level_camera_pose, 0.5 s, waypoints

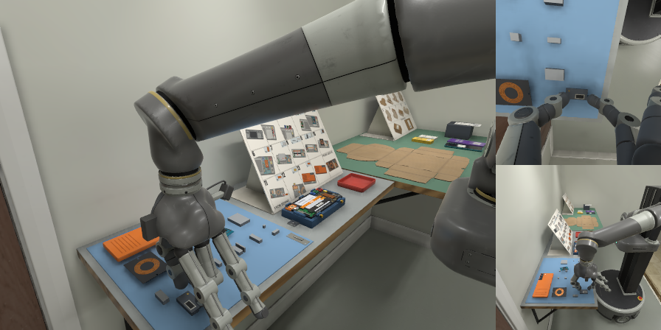R -97 339 374, 0 100 0, 74 0 -67, 31, tips 0 -28 176, 30 123 158, 0 26 178, -30 125 157. Base. Camera 1183, 0 33 94, 100 1 0
R476585344500600500574500433031t500500500i500500500m500500500r500500500 B500500500

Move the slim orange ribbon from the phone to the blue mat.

R487577357500600500591500458076t500477500i500502499m500522500r500500501
